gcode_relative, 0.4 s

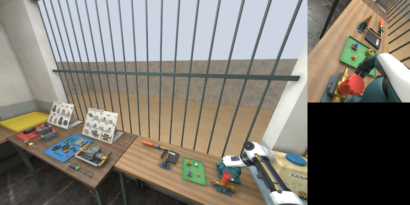R 477 -478 121, 0 -2 -100, 55 84 -2, 50, tips 16 14 125, 24 80 126, 7 79 126, -10 42 59, -22 41 53. Base. Camera 89 -13 735, 93 -7 -35, -7 -100 0

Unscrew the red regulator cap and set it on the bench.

G91 G1 X-2.0 Y1.3 Z0.4 A0.4 B0.0 C-36.3 S49.6
M100 (thumb) 0.4 1.0 0.0
M100 (index) 0.3 -2.1 -0.1
M100 (middle) 0.0 -1.3 0.0
M100 (ring) 0.1 0.3 0.5
M100 (little) 0.0 -0.6 3.7
